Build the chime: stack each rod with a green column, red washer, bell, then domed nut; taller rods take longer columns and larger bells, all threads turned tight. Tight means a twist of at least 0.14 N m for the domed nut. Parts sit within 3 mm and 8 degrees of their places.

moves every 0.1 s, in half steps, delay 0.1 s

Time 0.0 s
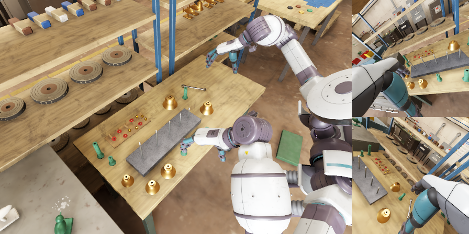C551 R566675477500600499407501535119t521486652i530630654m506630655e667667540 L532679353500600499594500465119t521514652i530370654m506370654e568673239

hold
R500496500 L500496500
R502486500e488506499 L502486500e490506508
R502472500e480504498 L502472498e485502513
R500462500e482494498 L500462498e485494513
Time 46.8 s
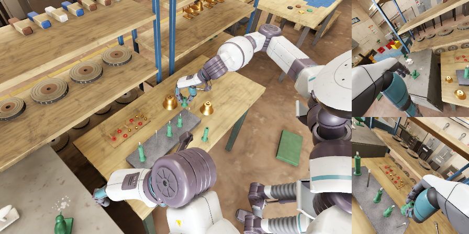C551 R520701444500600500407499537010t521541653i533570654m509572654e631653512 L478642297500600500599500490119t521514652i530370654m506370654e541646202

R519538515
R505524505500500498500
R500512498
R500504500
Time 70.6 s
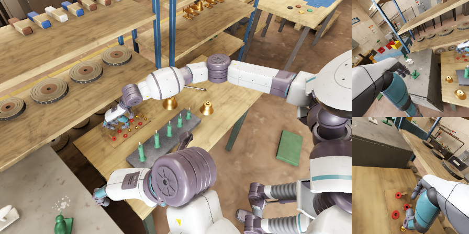C551 R430740426507600500400507497019t524531634i525585635m508555593e559669466 L477642297500600500599500490119t521514652i530370654m506370654e541646202

hold
R500500500
hold
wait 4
R500504502498502500500
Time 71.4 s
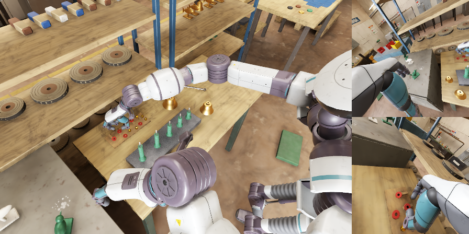C551 R430741426506600500400506497019t524531634i525585635m508555593e559669466 L477642297500600500599500490119t521514652i530370654m506370654e541646202

R500508502494504499500
R500512502490506498500
R499514504486506497500
R499516504488506497500
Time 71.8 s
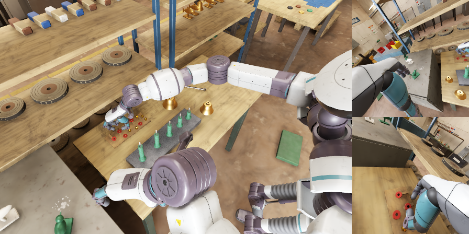C551 R430742427507600495400507500019t524531634i525585635m508555593e559670466 L477642297500600500599500490119t521514652i530370654m506370654e541646202

R500520502492504498500
R500518500496502499500
R500516500
R500510500
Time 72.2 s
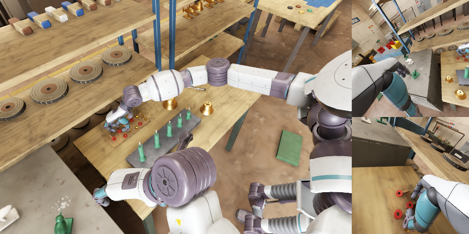C551 R430746427508599489400509502019t524531634i525585635m508555593e560673465 L477642297500600500599500490119t521514652i530370654m506370654e541646202

hold
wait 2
Rt500504500i500497501
Rt500505500i500496501
Ri501495500
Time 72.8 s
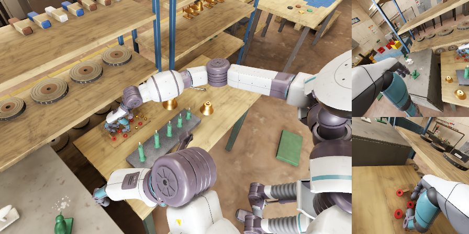C551 R430747427508599489400509502018t524531634i525585635m508555593e560674465 L477642297500600500599500490119t521514652i530370654m506370654e541646202

Ri501495500
Rt500502500i501495500
Ri499500500
Rt500502500i500501500
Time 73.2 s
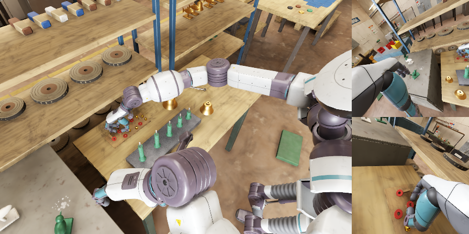C551 R430747427508599490400509502010t524536634i526579636m508555593e560674465 L477642297500600500599500490119t521514652i530370654m506370654e541646202

R500500500t500503500
hold
Rt500504500
hold
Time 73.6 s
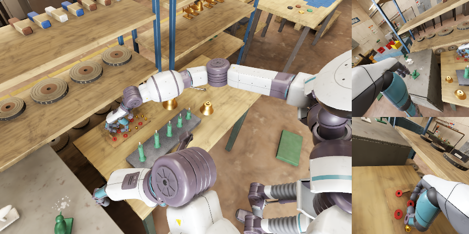C551 R430747427508599490400509502008t524539634i526580636m508555593e560674465 L477642297500600500599500490119t521514652i530370654m506370654e541646202

Rt500499499i500499499
Rt500500499i500496499m500500499
Rt500501498i500495498m500500496
hold
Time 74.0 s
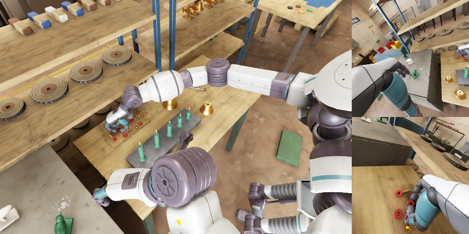C551 R430747427508599490400509502007t524540633i526579635m508555593e560674465 L477642297500600500599500490119t521514652i530370654m506370654e541646202

Rt500503499m500500496
Rt500504499i500497499m500500496
Rt500502500i500498500m500500496
Ri500499500m500500496
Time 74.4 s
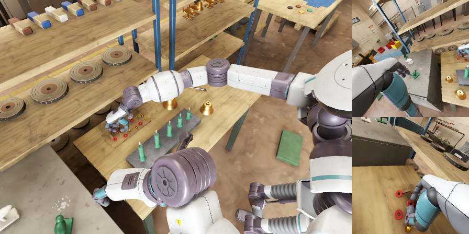C551 R430747427508599490400509502005t524540633i526577635m508555588e560674465 L477642297500600500599500490119t521514652i530370654m506370654e541646202

hold
hold
R500494500
R500482500
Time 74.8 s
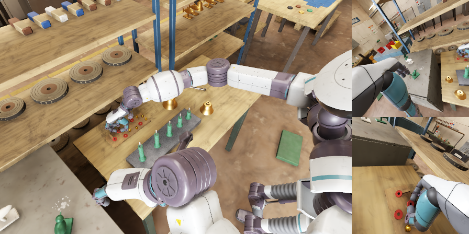C551 R430747427508599489400509502005t524540633i526577635m508555584e560674465 L477642297500600500599500490119t521514652i530370654m506370654e541646202

R502462500
R510444502
R527424506502500498500
R547414511504500499500t501503499i500498500
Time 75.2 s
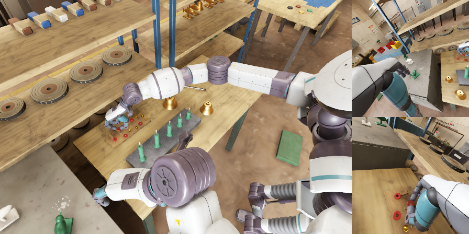C551 R430740427508599490400508502005t524540633i526577635m508555584e561670467 L477642297500600500599500490119t521514652i530370654m506370654e541646202

R568418517509500498500
R587434522511500496500m500500499
R601452525511498496500t501504498i501497499m500500498
R607468526511498496500m500501497
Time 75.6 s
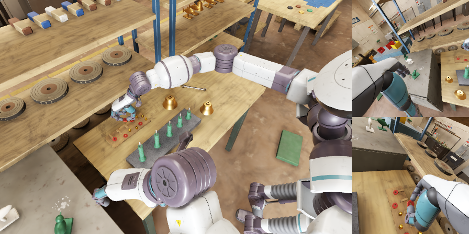C551 R444724430509600495400509503005t524540633i526577635m508555583e570661480 L477642297500600500599500490119t521514652i530370654m506370654e541646202

R609482527512500494500t501505497i501496498m500501497
R607490526512500494500t501506497
R595496523510500494500m500500498e562480545
R582500518507500495500i500496499
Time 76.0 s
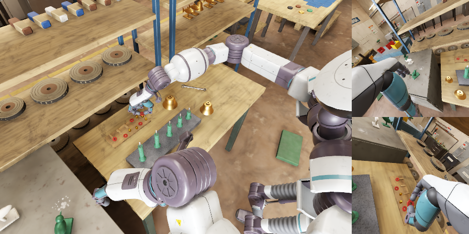C551 R466719436510599504401510504005t524541633i527576635m508556580e585657493 L477642297500600500599500490119t521514652i530370654m506370654e541646202

R566502515507500495500
R560506514507498495500
R570504516507498495500
R590506520509500496500
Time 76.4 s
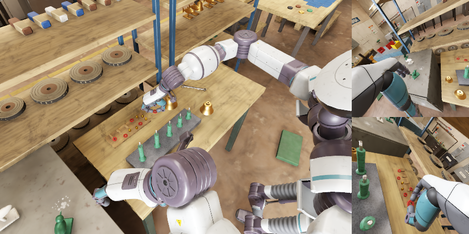C551 R481718439511599509401511504005t524541633i526576635m508556579e595654500 L478642297500600500599500490119t521514652i530370654m506370654e541646202

R605506526511500496500
R611506527513500497500
R611506527513500495500e575490529
R605508524512500494500e576486527
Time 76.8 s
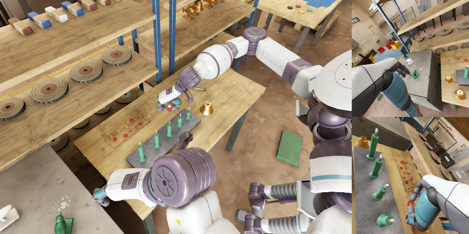C551 R502719444513598517401512505005t524541633i526576635m508556579e611654507 L478642297500600500599500490119t521514652i530370654m506370654e541646202

R591506523511500496500
R574504517509500496500
R551502511
R529502507503500497500
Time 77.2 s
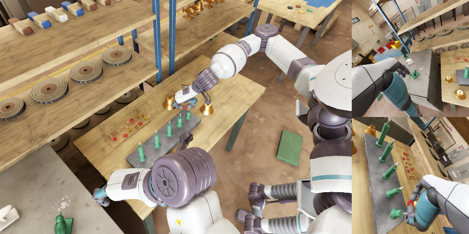C551 R522720449514596525401513505005t524541633i526576635m508556579e625652511 L478642297500600500599500490119t521514652i530370654m506370654e541646202

R512502503
R504502501t501503498i500499500
Rm500500502
Rm500499503
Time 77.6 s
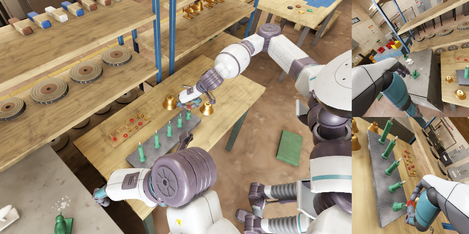C551 R526721450515595526401514505005t524541633i526576635m508556579e628652512 L477642297500600500599500490119t521514652i530370654m506370654e541646202

Rm500499504
Rt500503499
hold
hold
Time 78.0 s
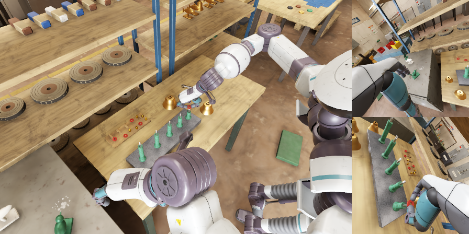C551 R526721450516595526401515505005t524540633i526577635m508555583e628652512 L478642297500600500599500490119t521514652i530370654m506370654e541646202

R502502500
R502506502
R502510502
R502512502
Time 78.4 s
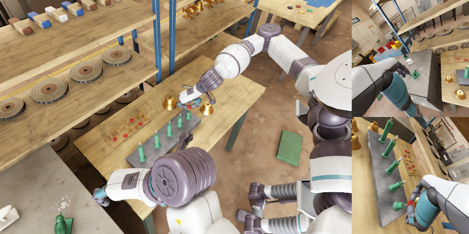C551 R526721450516595526401515505005t524540633i526577635m508555583e628652512 L477642297500600500599500490119t521514652i530370654m506370654e541646202

R502512500
R500512500
R500512500
R500512500
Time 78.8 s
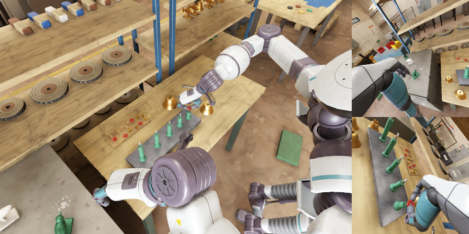C551 R526724450516595526401515506005t524540633i526577635m508555583e629653512 L477642297500600500599500490119t521514652i530370654m506370654e541646202

R500512500
R500512500
R500512500
R498512500
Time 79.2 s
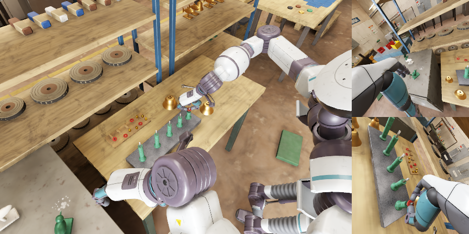C551 R527726450516595526401515506005t524540633i526577635m508555583e629654512 L477642297500600500599500490119t521514652i530370654m506370654e541646202

R500512500
R500512500
R500512500
R500512500
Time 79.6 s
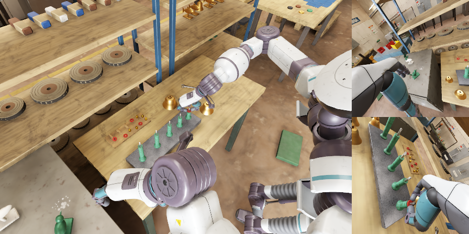C551 R527729450516595526401515505005t524540633i526577635m508555583e628655512 L477642297500600500599500490119t521514652i530370654m506370654e541646202

R500508500
Rt501503499
Rt501504499i500497500
Ri501497499m500501499
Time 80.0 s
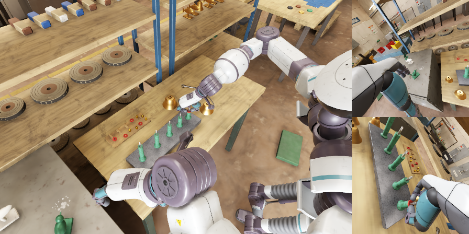C551 R527730450516595526401515506005t524541633i526577635m508555583e628656512 L478642297500600500599500490119t521514652i530370654m506370654e541646202

R500500500t502505498i501496498m500501497
hold
Ri500496499m500500497
hold
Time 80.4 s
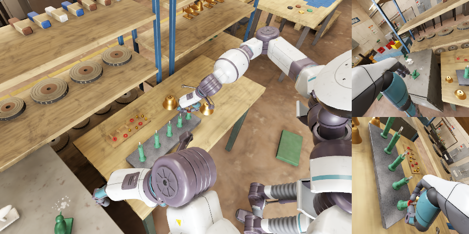C551 R526730450516595526401515506005t524541633i527577635m508556581e628656512 L477642297500600500599500490119t521514652i530370654m506370654e541646202

hold
R500500500
hold
hold
hold
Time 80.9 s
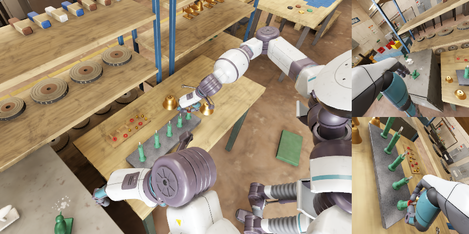C551 R527730450516595526401515505005t524541633i526577635m508555579e628656512 L477642297500600500599500490119t521514652i530370654m506370654e541646202

R500502500t501503499i500497499
R500504500t500501500i500499500
Rt500499500i500501500
hold
R500494500t500498500i500501500
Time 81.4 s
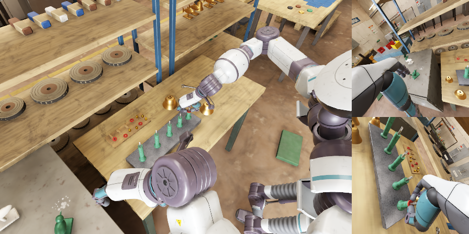C551 R526730450516595526401515505006t524540633i526578636m508555579e628656512 L478642297500600500599500490119t521514652i530370654m506370654e541646202

R498478502i500501500
R492454498t500496500i499504500m500500501
R483436494500498500500t500492501i499507500m500499507
R464434486500496502500m500498509
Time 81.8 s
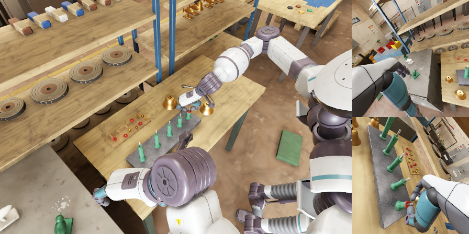C551 R526725450515595526401515506009t524538633i526579635m508555579e628654512 L477642297500600500599500490119t521514652i530370654m506370654e541646202

R443446479502494502500m500499509
R421474470502492502500t501498500m500500507
R403494466499492504500e414494472
R400516463499490504500m500501503
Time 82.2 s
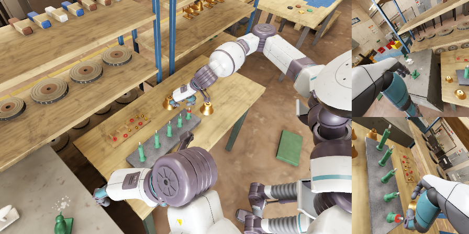C551 R515714446513595527401513501018t524531634i525585636m508554590e618651509 L478642297500600500599500490119t521514652i530370654m506370654e541646202

R400526463499490504500
R402532464499490506500
R401534465501490506500
R401536465501490506500
